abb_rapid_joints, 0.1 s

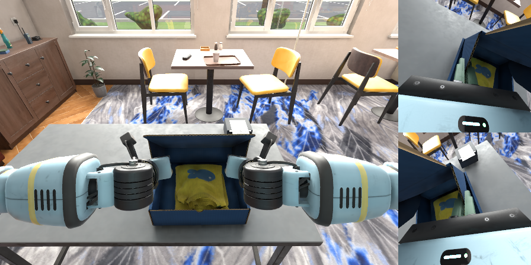R joints 97 35 -95 118 19 -85 102, 556 -127 206, 83 -5 -56, -14 -98 -12, 4. L joints 95 35 -93 118 19 -85 100, 553 127 204, 82 4 -57, 13 -98 12, 4. Torso joints 466. Base. Head 0 38. Camera 161 0 617, 79 0 -61, 0 -100 0
T_ROB_R: MoveAbsJ [96.7,34.9,-95.0,118.0,19.4,-84.8,101.9], vmax, fine, tool0;
T_ROB_R: g_MoveTo 3.5;
T_ROB_L: MoveAbsJ [94.9,35.3,-93.0,118.4,19.4,-84.9,100.3], vmax, fine, tool0;
T_ROB_L: g_MoveTo 3.5;
Set_torso [465.9];
Set_base [0.0,0.0,0.0];
Set_head [-0.1,37.8];

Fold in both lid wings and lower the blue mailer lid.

T_ROB_R: MoveAbsJ [94.0,35.0,-99.9,119.4,7.7,-85.7,106.6], vmax, fine, tool0;
T_ROB_R: g_MoveTo 5.9;
T_ROB_L: MoveAbsJ [91.5,35.7,-97.3,120.1,7.1,-85.4,104.6], vmax, fine, tool0;
T_ROB_L: g_MoveTo 6.1;
Set_base [0.1,0.0,0.0];
Set_head [-0.1,37.9];
